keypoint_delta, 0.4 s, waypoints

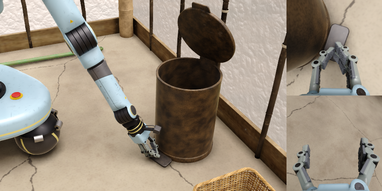R -672 706 517, 63 57 -52, -39 -34 -85, 104. L 53 982 1044, 51 86 -3, -43 22 -87, 2. Camera 1009, 0 56 83, 100 0 0

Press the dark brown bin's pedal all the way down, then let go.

R500500500500500500500500500 L498494501505498504501500496
